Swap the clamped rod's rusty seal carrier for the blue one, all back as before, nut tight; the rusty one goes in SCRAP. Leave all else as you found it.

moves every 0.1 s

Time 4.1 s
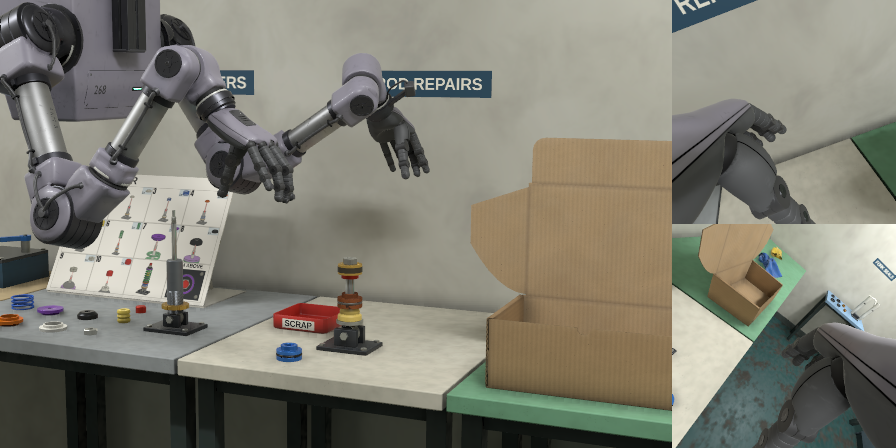C508 R465541688500600500591500458096t515488623i526605624m505606625r484606622l460602603e389552690 L538541781528595488466499406096t515512623i526395624m505394625r484394622l460398603e451540783

hold
R500498500 L500498500
R500494500e500494500 L500494500e500494500
R500488500e499487500 L500487500e500487500
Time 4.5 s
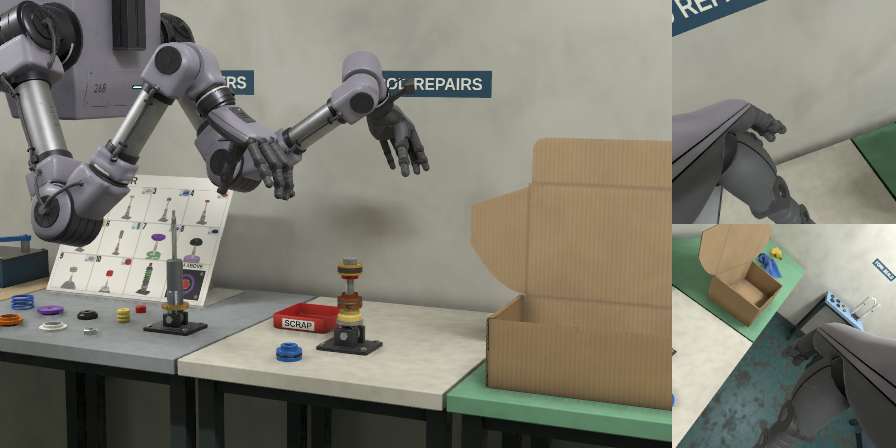C508 R465539688500600500591500458096t515488623i526605624m505606625r484606622l460602603e389551690 L538539782528595488466499406096t515512623i526395624m505394625r484394622l460398603e451539783

R500482500e499481500 L500482500e500481500
R500477500e501478499 L500478500e501479500
R500473500e504476498 L500473500e502476499
R500475500e503477499 L500475500e502477499
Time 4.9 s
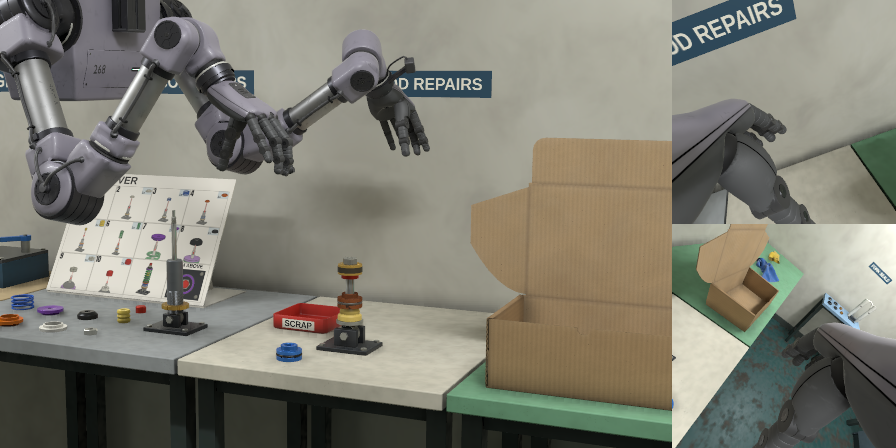C508 R465529688500600500591500458096t515488623i526605624m505606625r484606622l460602603e390542689 L538528781528595488466499406096t515512623i526395624m505394625r484394622l460398603e451530783

R500478500e501479500 L500478500e500479500
R500480500e500479500 L500480500e500479500
R500479500e500479500 L500479500e500479500
R500479500e500479500 L500479500e500479500
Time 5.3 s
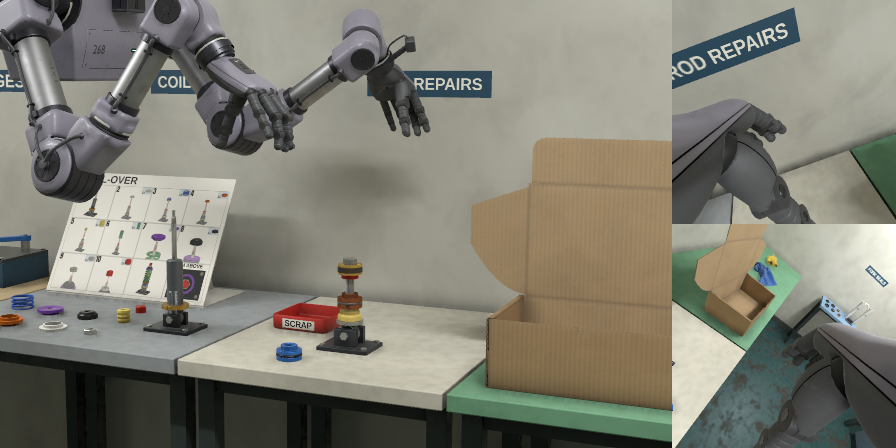C508 R465519688500600500591500458096t515488623i526605624m505606625r484606622l460602603e390532689 L538519781528595488466499406096t515512623i526395624m505394625r484394622l460398603e451520783

R500479500e500479500 L500480500e500480500
R500481500e499480501 L500481500e499480500
R500480500e500480500 L500480500e500480500
R500480500e500480500 L500480500e500480500
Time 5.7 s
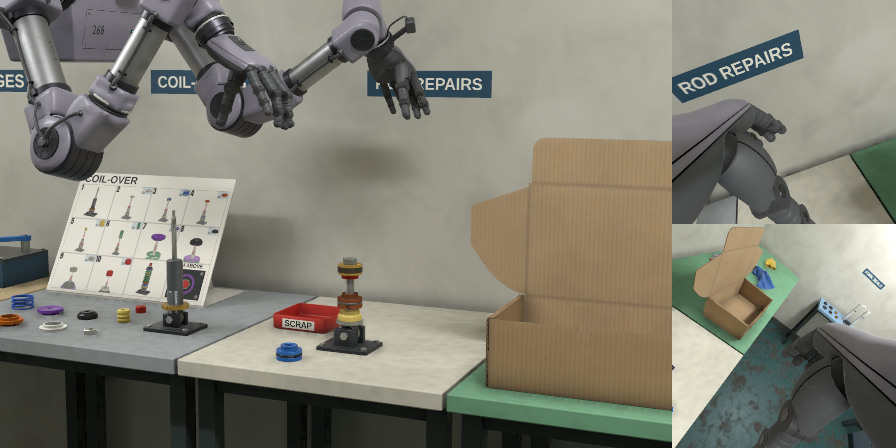C508 R465510688500600500591500458096t515488623i526605624m505606625r484606622l460602603e390524689 L538510782528595488466499406096t515512623i526395624m505394625r484394622l460398603e451512783

R501481500e499480500 L501481500e500480500
R500481500e499480501 L500481500e500480500
R500479500e500479500 L500479500e500479500
R500480500e499479500 L500480500e499479500
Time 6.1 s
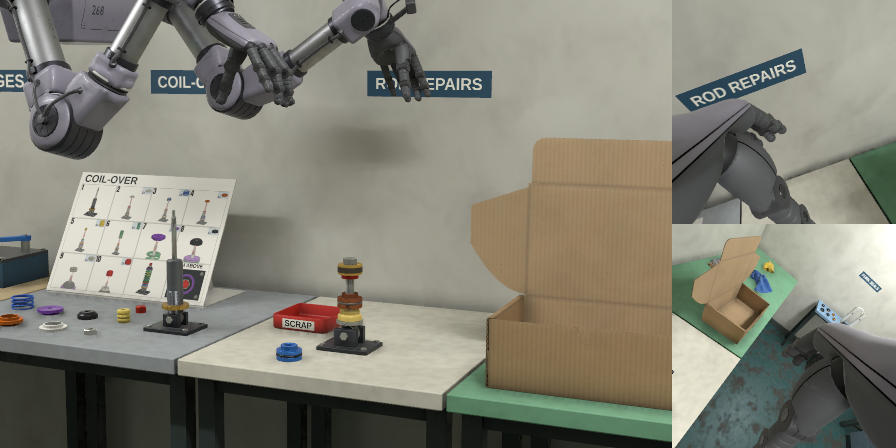C508 R465502688500600500591500458096t515488623i526605624m505606625r484606622l460602603e390515689 L538502781528595488466499406096t515512623i526395624m505394625r484394622l460398603e451503783

R500484500e496481502 L500484500e498481501
R500491500e496487502 L500491500e498487501
R500496500 L500496500
hold
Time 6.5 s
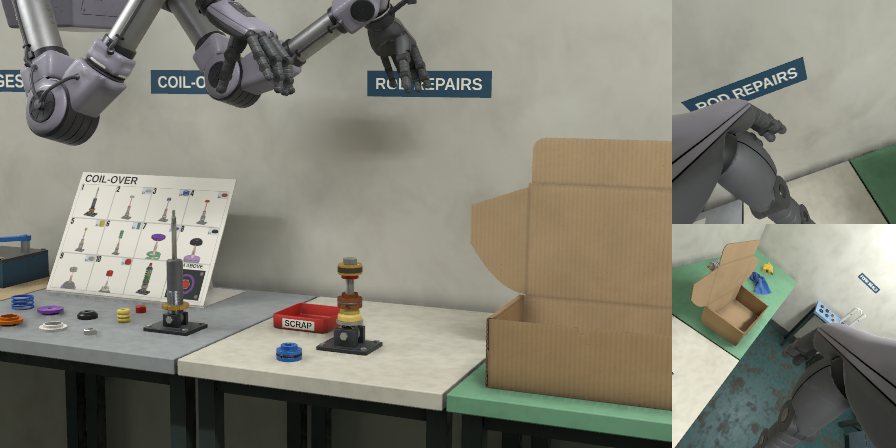C508 R465499688500600500591500458096t515488623i526605624m505606625r484606622l460602603e389509690 L538499781528595488466499406096t515512623i526395624m505394625r484394622l460398603e450497783

hold
hold
hold
hold
B502496502
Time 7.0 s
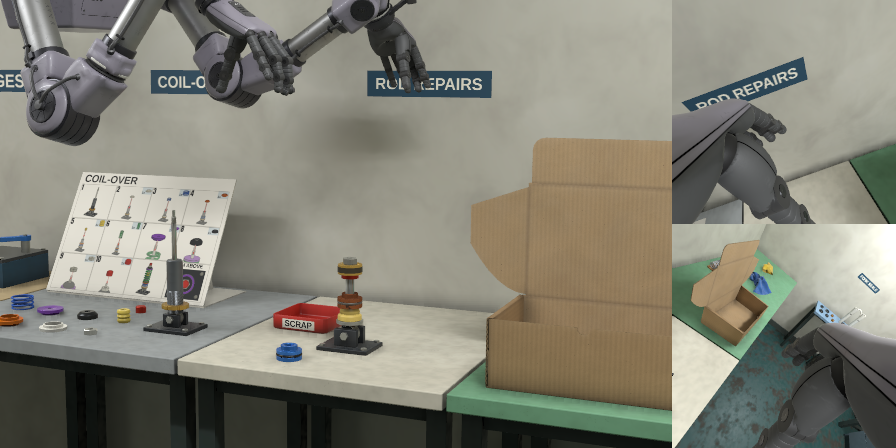C508 R465498688500600500591500458096t515488623i526605624m505606625r484606622l460602603e389509690 L538498782528595488466499406096t515512623i526395624m505394625r484394622l460398603e451497783

B505489506
B508482511
B511475515
B514469518
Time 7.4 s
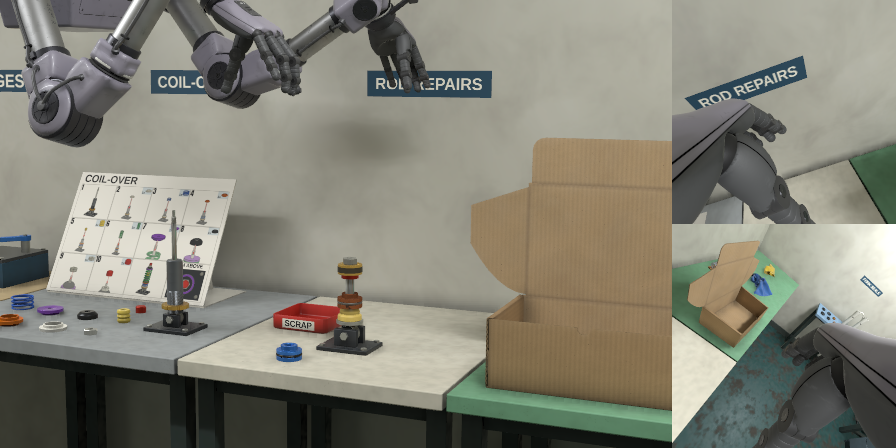C508 R469498682500600500592500461096t515488623i526605624m505606625r484606622l460602603e392509683 L537498778529595489469499405096t515512623i526395624m505394625r484394622l460398603e450497778

B517462522
B519456525
B522451529
B525446531
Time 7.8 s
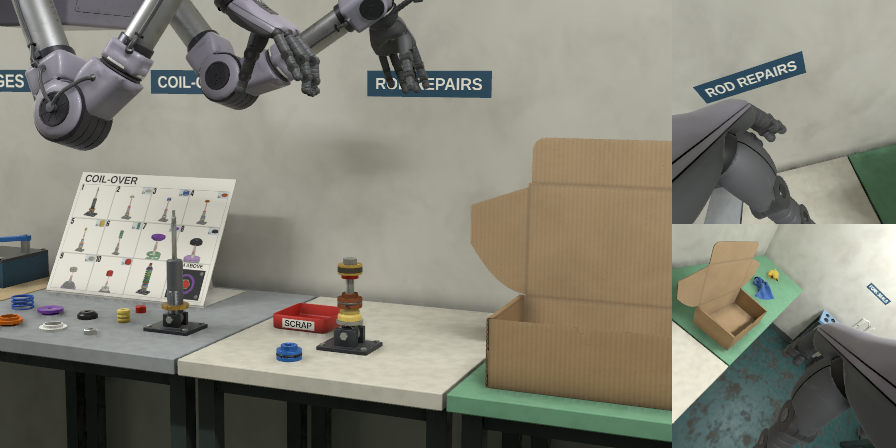C508 R476498668500600500595500468096t515488623i526605624m505606625r484606622l460602603e399509664 L537498769529595492477499403096t515512623i526395624m505394625r484394622l460398603e451497763

B526443533
B527440535
B529438537
B530437537
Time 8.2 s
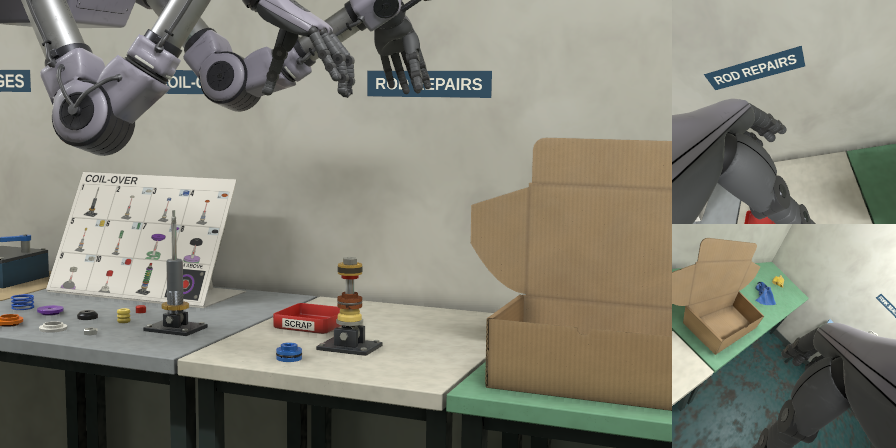C508 R489498650500600500598500479096t515488623i526605624m505606625r484606622l460602603e412509639 L539498757530595495487499401096t515512623i526395624m505394625r484394622l460398603e453497743

B530436538
B530435538
B530435538
B530437537
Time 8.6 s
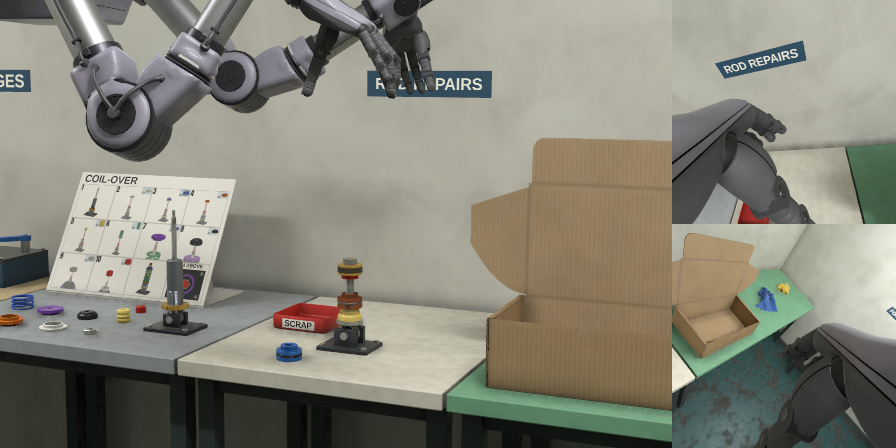C508 R504498633500600500599500490096t515488623i526605624m505606625r484606622l460602603e429509613 L541498745531595498499499400096t515512623i526395624m505394625r484394622l460398603e458497720

B529439536
B527442534
B525445533
B523450529
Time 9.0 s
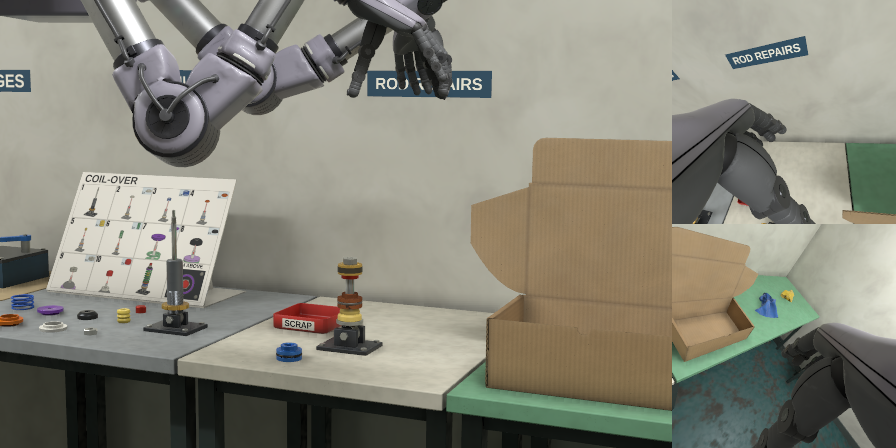C508 R519498619500600500600500500096t515488623i526605624m505606625r484606622l460602603e447509591 L545498734531595501509499400096t515512623i526395624m505394625r484394622l460398603e464497701

B520455526
B518460524
B515465521
B512472516
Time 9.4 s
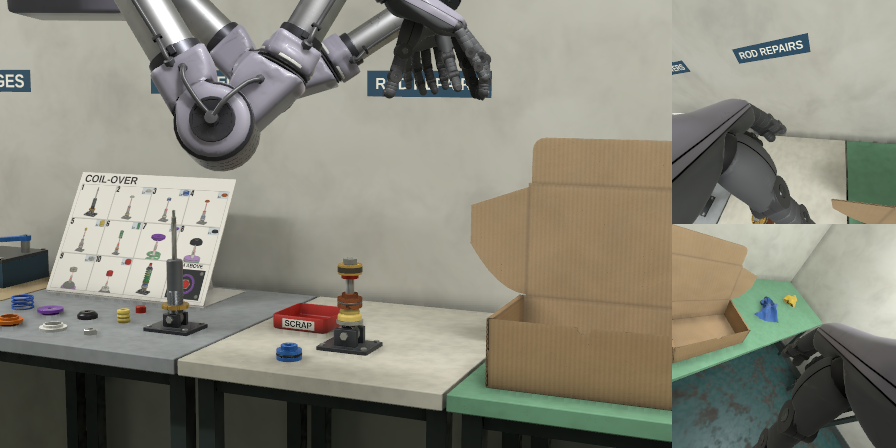C508 R530498610500600500600500507096t515488623i526605624m505606625r484606622l460602603e461509577 L548498727530595503516499401096t515512623i526395624m505394625r484394622l460398603e470497688

B509479512
B507485509
hold
hold
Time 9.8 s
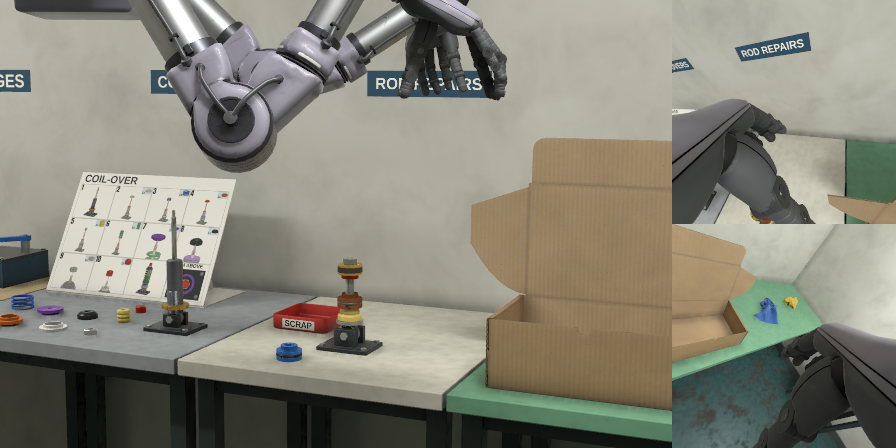C508 R534498608500600500600500509096t515488623i526605624m505606625r484606622l460602603e467509572 L549498725530595504518499402096t515512623i526395624m505394625r484394622l460398603e473497683

hold
hold
hold
hold
hold
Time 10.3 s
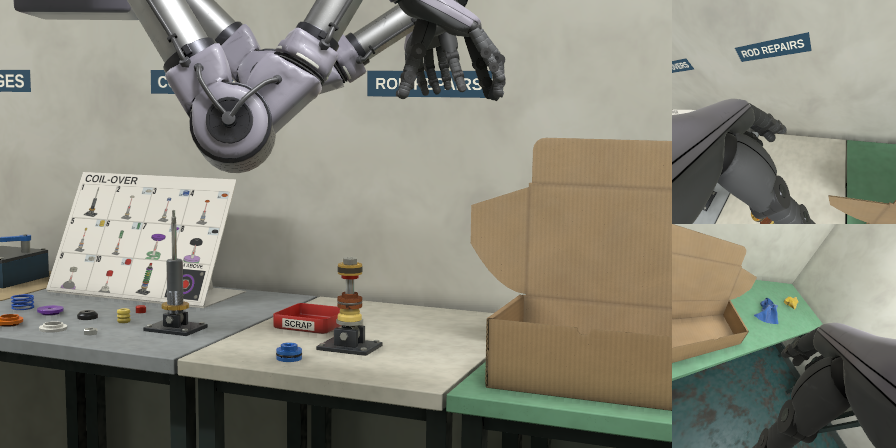C508 R533498608500600500600500509096t515488623i526605624m505606625r484606622l460602603e466509572 L549498726530595504518499402096t515512623i526395624m505394625r484394622l460398603e473497683

L500502501500501501500
L500506502499504502500
L499512503497508505500
L499517505496512507500
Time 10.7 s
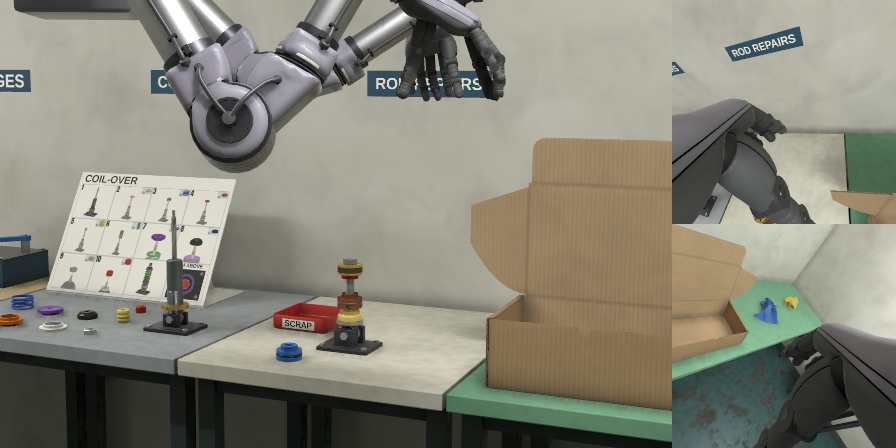C508 R533498608500600500600500509096t515488623i526605624m505606625r484606622l460602603e466509572 L548502726525597499509497400096t515512623i526395624m505394625r484394622l460398603e472498685

L498522506496516509500
L496526508495520510500
L495530508494524511500
L493532510493528512500
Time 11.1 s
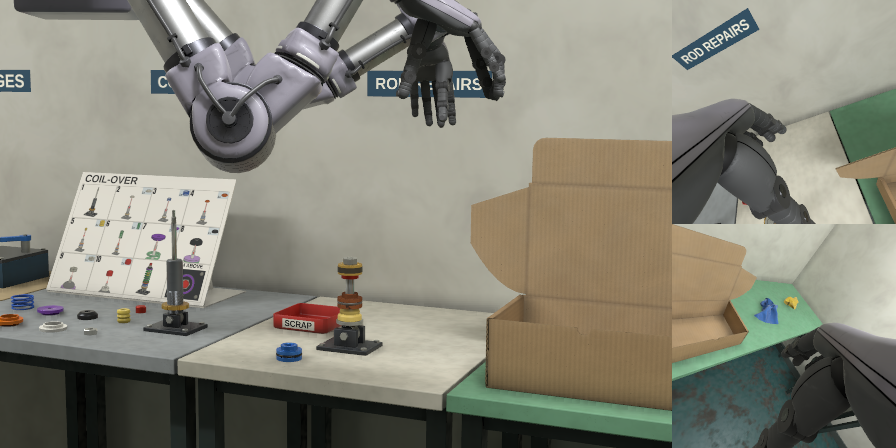C508 R533498608500600500600500509096t515488623i526605624m505606625r484606622l460602603e466509572 L546514729507599486478488403096t515512623i526395624m505394625r484394622l460398603e469503692

L490533510493531513500
L488533510493535512500
L485532510493539511500
L483531511493541509500
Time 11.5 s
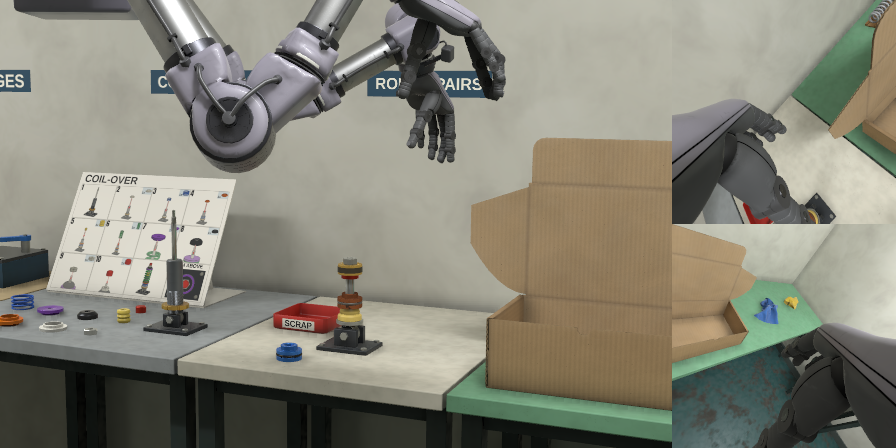C508 R533498608500600500600500509096t515488623i526605624m505606625r484606622l460602603e466509572 L539528733480596480435472429096t515512623i526395624m505394625r484394622l460398603e463508704

L480529511493544507500
L478526510493545505500
L477523510493547503500
L477520509493547501500
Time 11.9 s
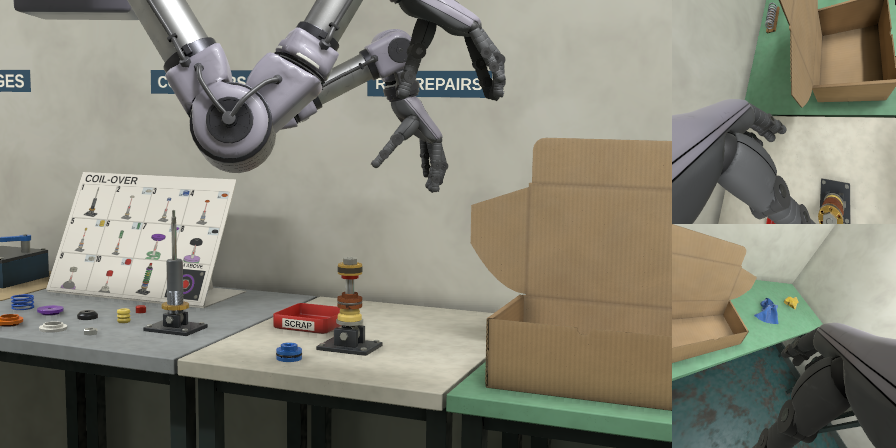C508 R533498608500600500600500509096t515488623i526605624m505606625r484606622l460602603e466509572 L529539738462592491408462488096t515512623i526395624m505394625r484394622l460398603e454512719

L476516508493547498500
L475514507493546496500
L476510506493544494500
L478507503492542493500
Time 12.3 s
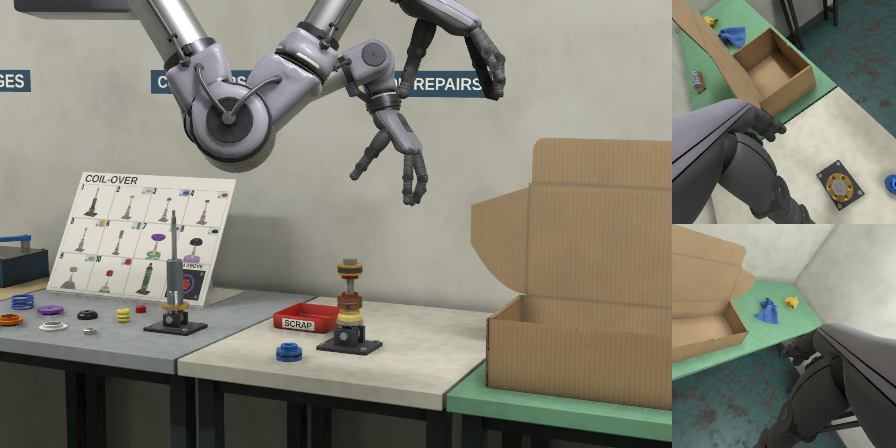C508 R533498608500600500600500509096t515488623i526605624m505606625r484606622l460602603e466509572 L519544742468595507421469553096t515512623i526395624m505394625r484394622l460398603e443512733

L480504501492539491500
L480503500492536491500
L481501499492532491500
L484499498492528491500
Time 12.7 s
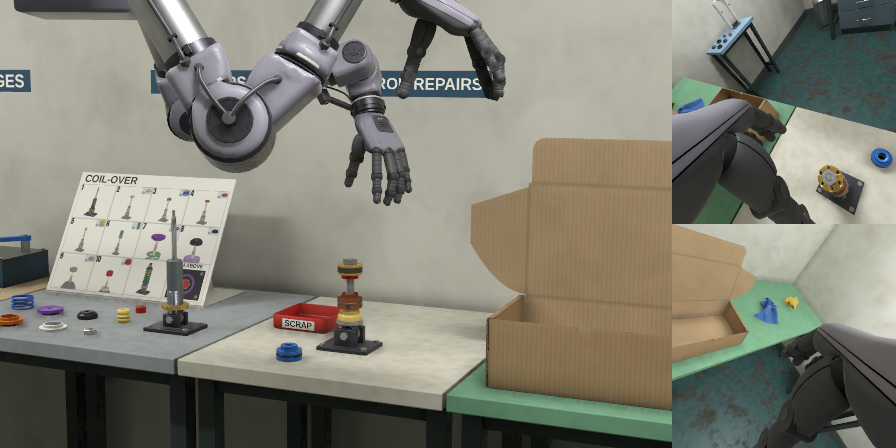C508 R533498608500600500600500509096t515488623i526605624m505606625r484606622l460602603e466509572 L512545742486599508456486589096t515512623i526395624m505394625r484394622l460398603e434510745

L486498497493524491500
L488497497494520492500
L491497497495515494500
L493498497496511496500
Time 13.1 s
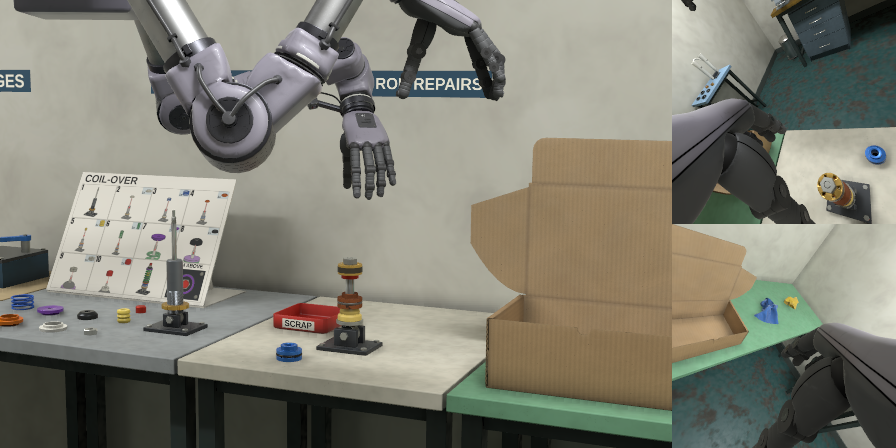C508 R533498608500600500600500509096t515488623i526605624m505606625r484606622l460602603e466509572 L507544740498600502481498598096t515512623i526395624m505394625r484394622l460398603e429507751

L496499498497507497500
L498499499498504498500
hold
hold
hold
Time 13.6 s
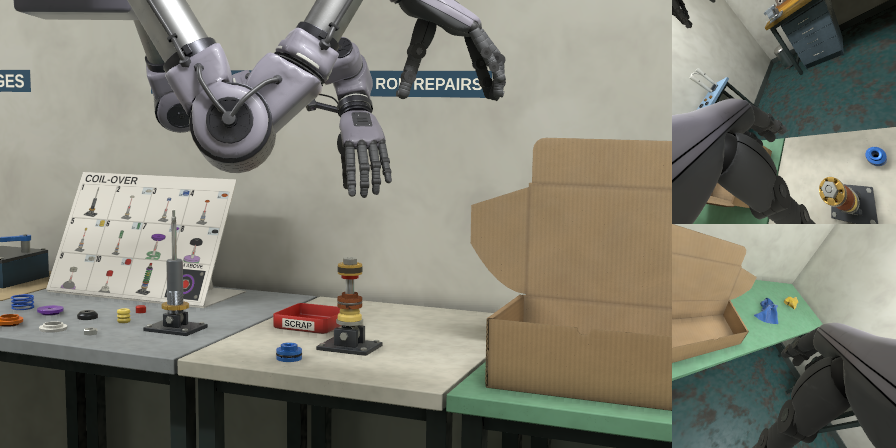C508 R533498608500600500600500509096t515488623i526605624m505606625r484606622l460602603e466509572 L507544740500600500486500599096t515512623i526395624m505394625r484394622l460398603e428506753

L500506500500502500500t500497501i500503501m500503500r500504500l501502501
L500512500500505500500t500494501i499507501m500507500r501507500l501505503
L499513500500508501500t500490501i499510501m500510500r501510500l502507504
L499511500500511501500t500489500i499510500m500511500r501510500l501506503
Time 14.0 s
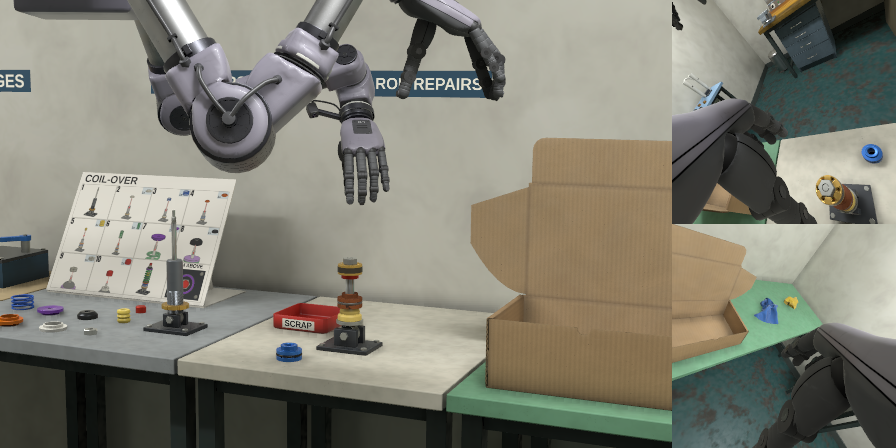C508 R533498608500600500600500509096t515488623i526605624m505606625r484606622l460602603e466509572 L506548740500600500493500600090t515506624i525402626m505400625r485401622l461402606e430508750

L499510500500512500500t500489500i499509500m500511500r501510500l501507503
L499510500500512500500t500490500i499510500m500511500r501511500l502507503
L499509501501512500500t500489500i499510500m500511500r501511500l502509502
L499508500501512500500t500489500i499510500m500511500r501511500l502510501
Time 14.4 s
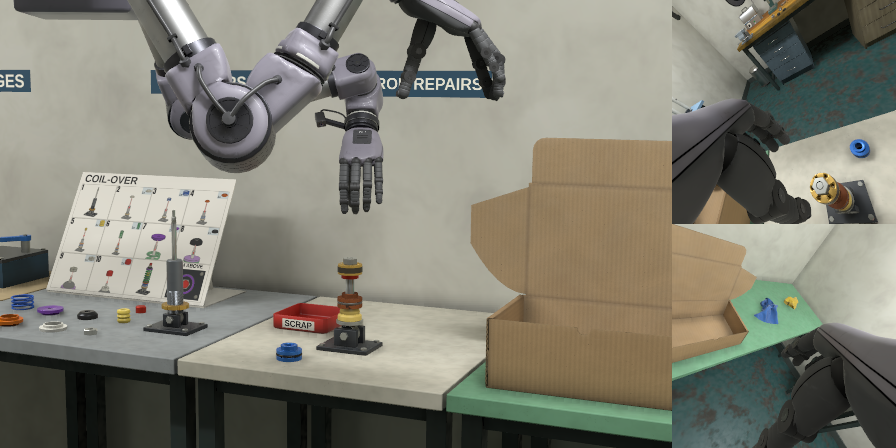C508 R533498608500600500600500509096t515488623i526605624m505606625r484606622l460602603e466509572 L506552740500600500511500599063t515493624i524414626m505414625r486414622l463412609e435509745

L499508500500512500500t500488500i499510500m500511500r501511500l502510500
L499509500500512500500t500490500i499511500m500511500r501511500l502510500
L500510500500511500500t500491500i500505500m500505500r500505500l502509500
L499509500500507500500t500498500i500505500m500505500r500505500l501504500
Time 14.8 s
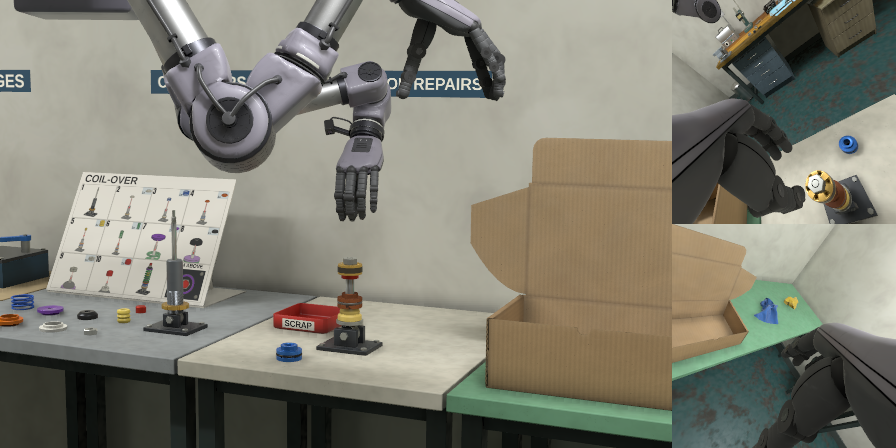C508 R533498608500600500600500509096t515488623i526605624m505606625r484606622l460602603e466509572 L506556740500600500528500596038t515480624i523426626m505427625r487427622l466425610e440510741

L499508501500505499500t500498500i500503500l501503500
L499506501501503499500t500498499i500504499
Lt501486497i499509498m500504499
L500500499500500500500t500499500i500501500m500501500
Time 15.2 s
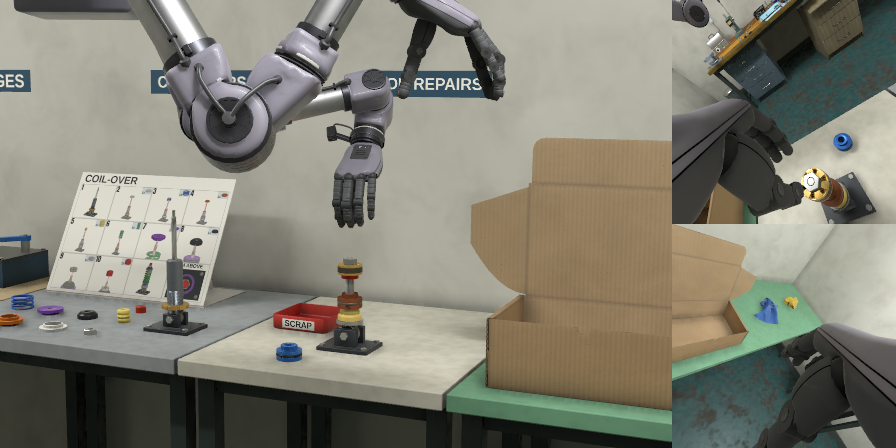C508 R533498608500600500600500509096t515488623i526605624m505606625r484606622l460602603e466509572 L505558740501600500533500594030t515475623i522431625m505430625r487429622l467428610e440511739

L500500500t500496500i500502500m500502500
Lt499506502i500496501m500498501
L500501500m500499500
L500508500
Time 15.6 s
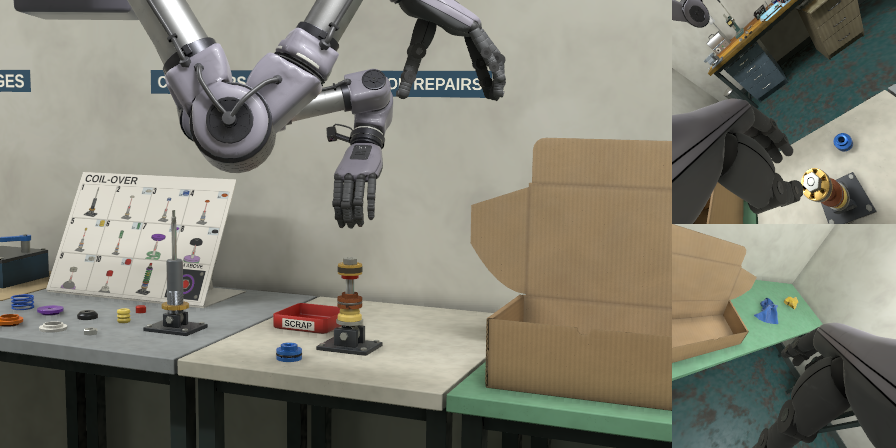C508 R533498608500600500600500509096t515488623i526605624m505606625r484606622l460602603e466509572 L505559740501600500533500594031t515476625i522430625m505430625r487429622l467428610e440511739

L500517499
L500523499500502500500
L500525499500504500500
L500521499500504500500
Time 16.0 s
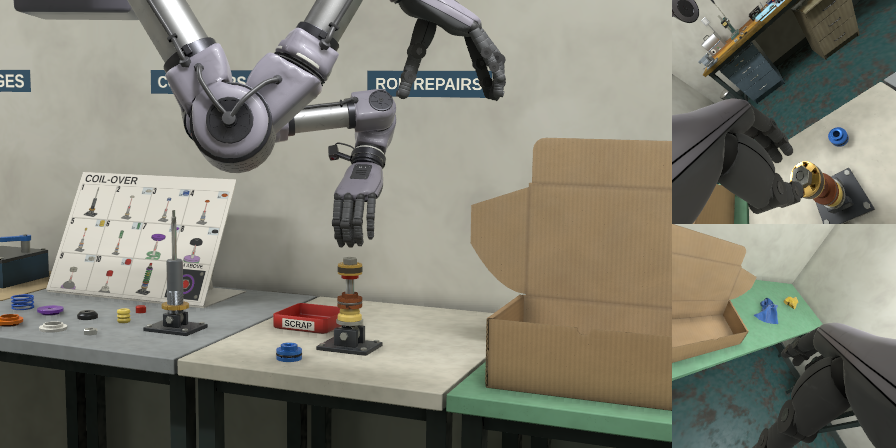C508 R533498608500600500600500509096t515488623i526605624m505606625r484606622l460602603e466509572 L505569740501600499536500593032t515477625i523430625m505430625r487429622l467428610e443511736

L500517499500505501500
L501511499501504500500
L501507499501503500500
L499504500
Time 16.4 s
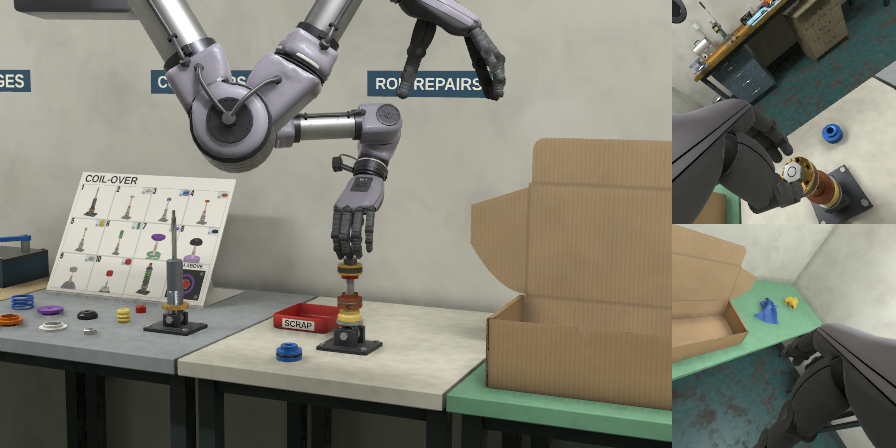C508 R533498608500600500600500509096t515488623i526605624m505606625r484606622l460602603e466509572 L505573739500600500541500591032t515477625i523430625m505430625r487429622l467428610e446511732

hold
hold
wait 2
L500502500
L501503500
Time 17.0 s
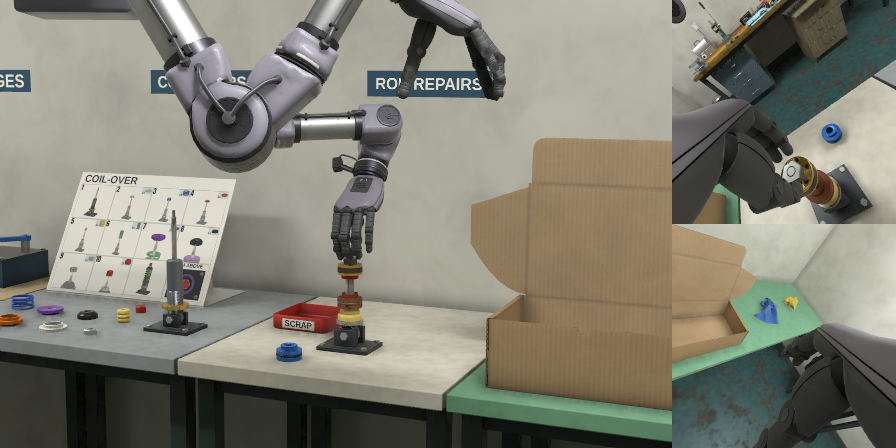C508 R533498608500600500600500509096t515488623i526605624m505606625r484606622l460602603e466509572 L505574740500600500541500591032t515477625i523430625m505430625r487429622l467428610e446511732

L501504499
L500504500
L500504500
L500504500
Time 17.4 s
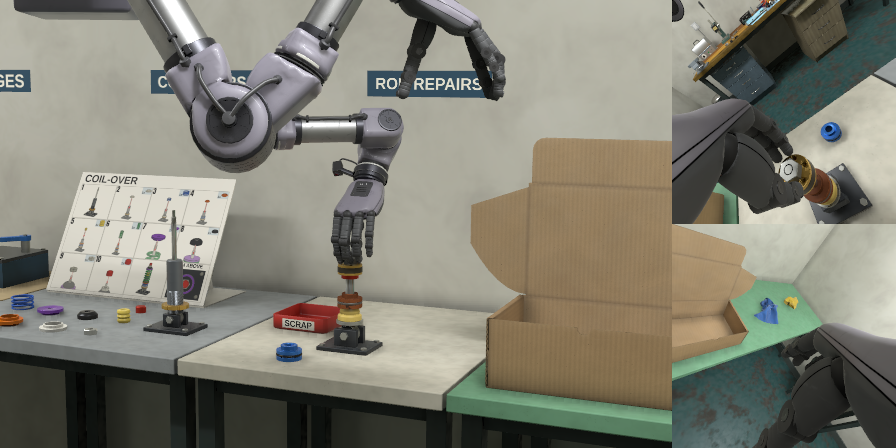C508 R533498608500600500600500509096t515488623i526605624m505606625r484606622l460602603e466509572 L505575739500600500541500591032t515477625i523430625m505430625r487429622l467428610e447511732

L500504500
L500505500
L500500500
hold
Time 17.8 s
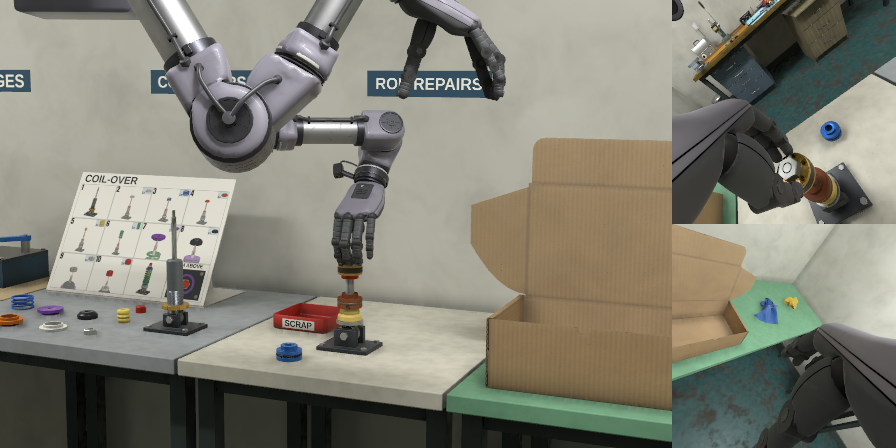C508 R533498608500600500600500509096t515488623i526605624m505606625r484606622l460602603e466509572 L506576739500600500541500591032t515477625i523430625m505430625r487429622l467428610e447511732

hold
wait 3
L500500501t500497500i500502500m500501501r500502500l500501500
L501499501500499500500t500493500i499506500m500505501r500505500l501505500
L501499501500497500500t500490500i499509500m500508500r501509500l502508500
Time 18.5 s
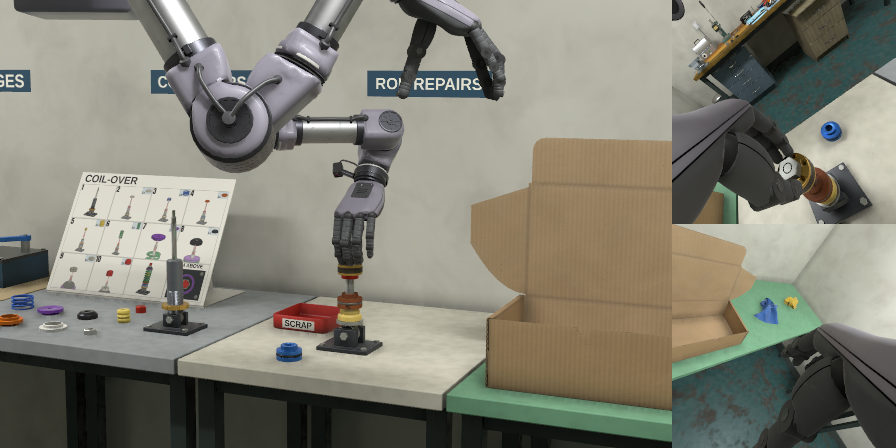C508 R533498608500600500600500509096t515488623i526605624m505606625r484606622l460602603e466509572 L506576740500600500540500592025t515473625i522434626m505432626r487432622l467431610e447511732

L501500500500493500500t500494500i499506500m500511500r501510500l502510500
L500500500500484500500t500500499i500501499m500506499r500505500l501506500
L500500500500475500500t501491497i499506498m500502499r500505500l501506500
L500501501500461500500t503475492i499514496m500504497
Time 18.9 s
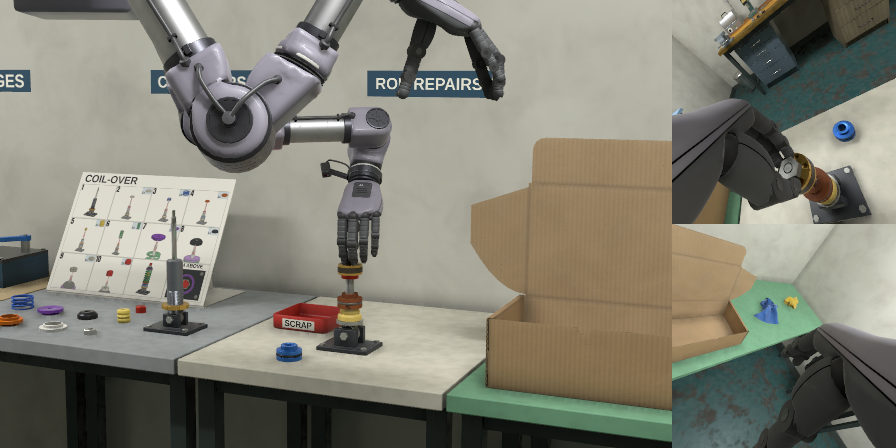C508 R533498608500600500600500509096t515488623i526605624m505606625r484606622l460602603e466509572 L506576740500600500513500599020t515471625i522435625m505437626r488441622l469440610e441512735

L500501502500449499500t505462484i498520493m500508496
L499500501500444499500t505460481i498523491m500511495
L500500500500444499500t505462482i498524491
L501500500500444499500t505464482m500514494
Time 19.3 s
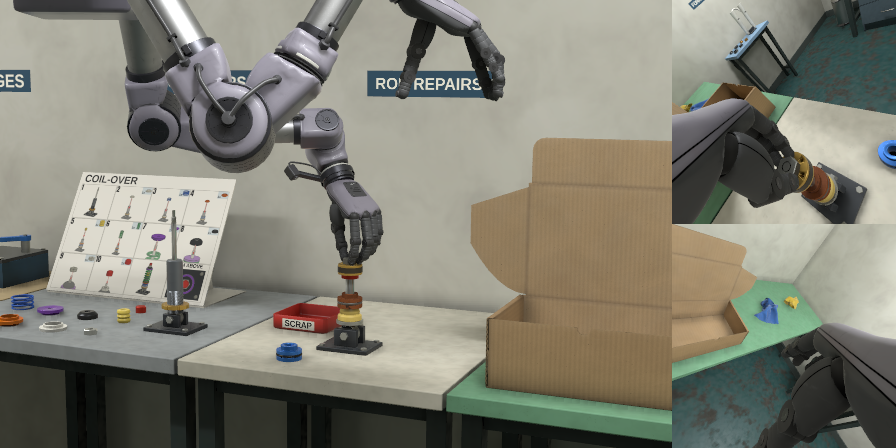C508 R533498608500600500600500509096t515488623i526605624m505606625r484606622l460602603e466509572 L505576740499600500436499577017t514467624i522435626m505435626r488442622l470442610e418514741

L502500500500444499500
L502500501501443499500t506464482
L502500501501444499500
L502500502502444499500
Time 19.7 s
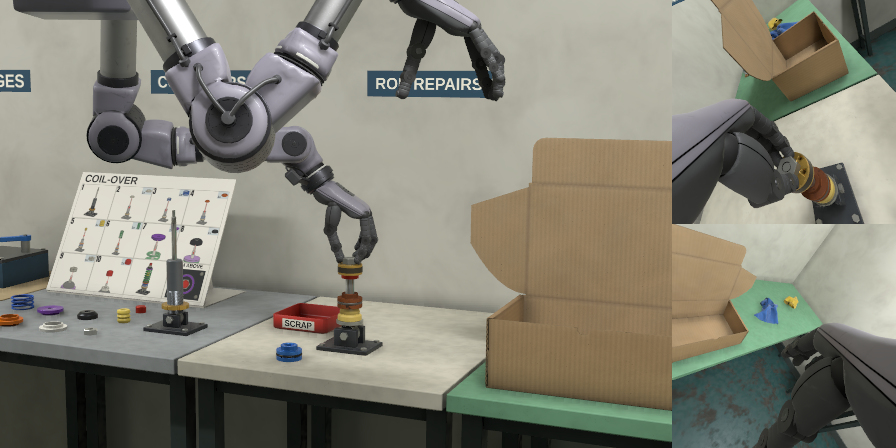C508 R533498608500600500600500509096t515488623i526605624m505606625r484606622l460602603e466509572 L505576739499600498400499505017t514467624i522436626m505436625r488442622l470442610e403518728

L501500502502444500500
L501500502502443500500
L501500503502444500500
L501500503502444501500
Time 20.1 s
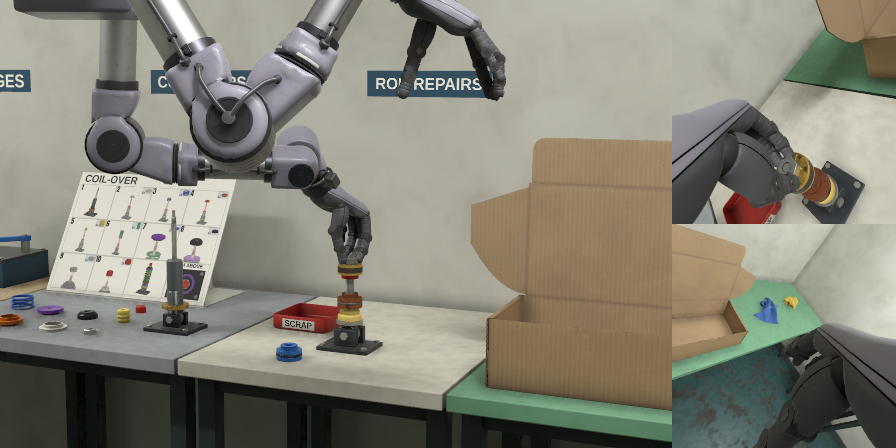C508 R533498608500600500600500509096t515488623i526605624m505606625r484606622l460602603e466509572 L505576739501600498429499430017t514468624i522436626m505436625r488442622l470442610e407522705

L500500503501443501500
L499500503501443501500
L499500502501443502500t505471488i499517494m500509496
L499500502501443502500t501490497i500506498m500503499
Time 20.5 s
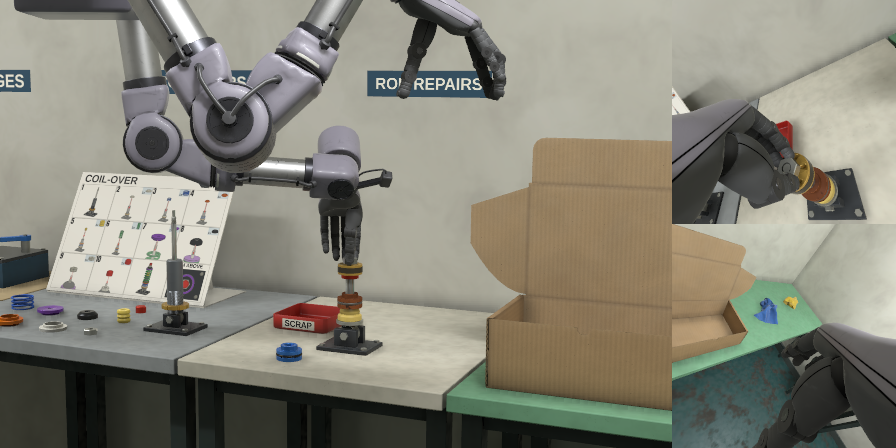C508 R533498608500600500600500509096t515488623i526605624m505606625r484606622l460602603e466509572 L506576739501600499505499400017t514468624i522437626m505436625r488442622l470442610e424522696

L498500502501442502500t500501500i500499500m500499500
L498500501501443502500r500499500l500499500
L499499500500450502500i500499500m500499500r500498500l500498500
L499499500500489502500t500499500i500499500m500499500
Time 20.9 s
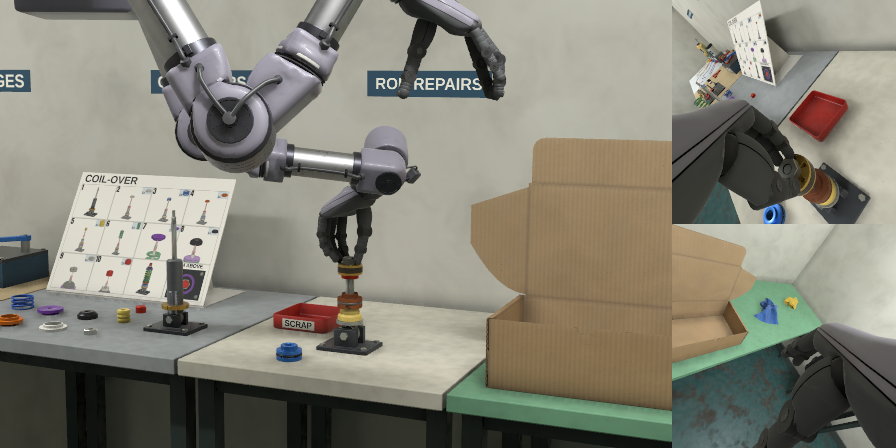C508 R534498608500600500600500509096t515488623i526605624m505606625r484606622l460602603e466509572 L506575740501600500570499429022t514472625i522435626m505435625r488441622l469441610e444517700

L499500500500530501500t501501500i500497500m500497500r500496500l499496500
L497501499500551501500t501506499i501494500m500493500r499492500l498493500
L498500500500555501500t501507499m500494500r499490500l498490500
L499499501500555500500i500498500m500497500
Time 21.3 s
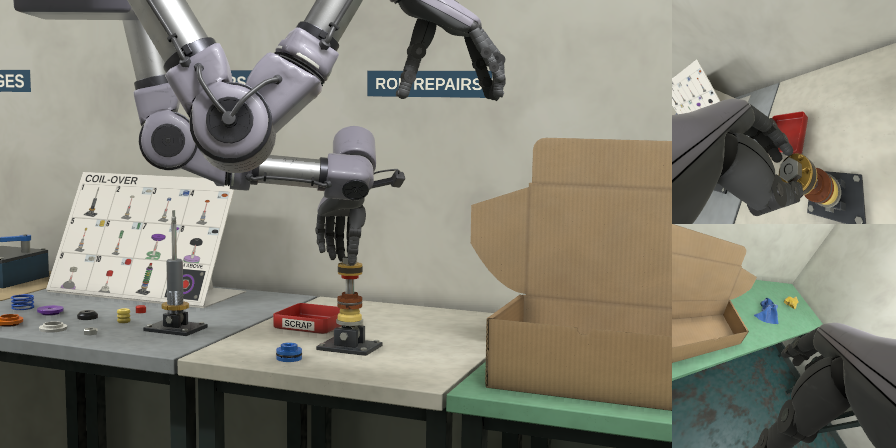C508 R533498608500600500600500509096t515488623i526605624m505606625r484606622l460602603e466509572 L506576740500600499506499400033t515477624i523429626m505429625r487432622l468432610e430521696

L499499500500556500500t500501500m500501500
L499500500501554499500
L501500500501554499500t500498501
L500499501500554499500
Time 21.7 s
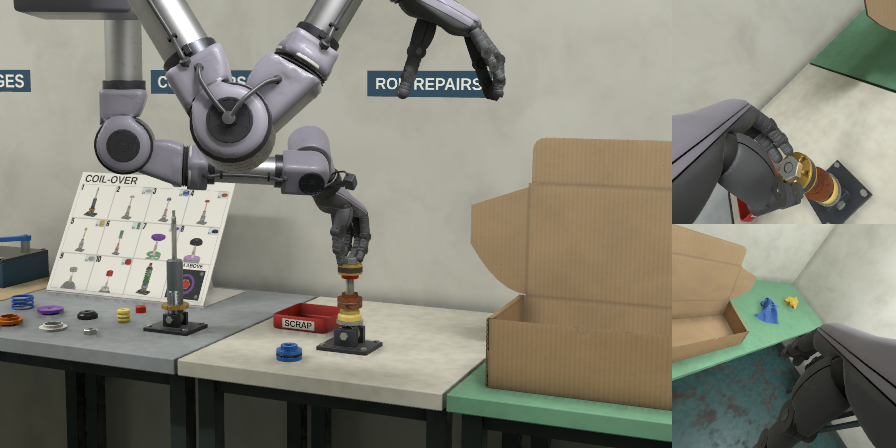C508 R533498608500600500600500509096t515488623i526605624m505606625r484606622l460602603e466509572 L505576740499600500434499425032t515477624i523430626m505430625r487430622l467430610e412523700

L500499501500555499500t500499500
L500499501500556499500
L500499501500555500500
L501499501500555500500
